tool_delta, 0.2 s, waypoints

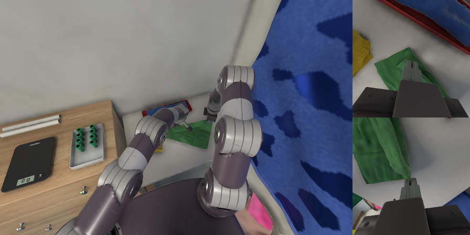R 199 718 533, 2 99 14, 21 -14 97, 3. L -7 763 540, -13 93 33, 81 -9 58, 2. Base. Head -20 52. Camera 823, 0 79 61, 100 0 0

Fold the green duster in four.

R500499500500500500499 L501500498499499500498 B500500500
